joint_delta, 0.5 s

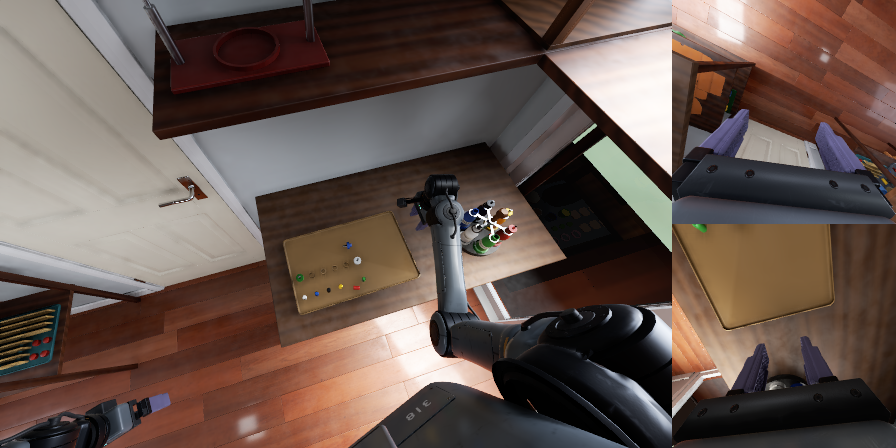R joints 1 0 34 102 -4 -103 78, 373 -461 178, 0 0 -100, 95 -31 0, 46. L joints 11 85 -35 119 -71 -16 119, 302 438 252, 0 0 -100, 0 100 0, 94. Torso joints 772. Base. Head -31 66. Camera 211 -31 943, 35 -22 -91, -52 -85 0

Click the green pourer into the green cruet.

R453485318530519514606500 L499501500500501500500500 B500500500 E501500
